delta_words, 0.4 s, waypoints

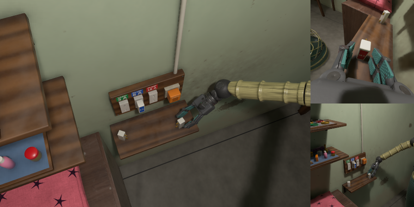R 139 1135 469, -72 56 -42, -51 0 86, 50. Base. Camera 1177, 0 90 44, 100 0 0

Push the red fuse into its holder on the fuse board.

R left 2 down 3 near 1 tipaway 0 B499500500
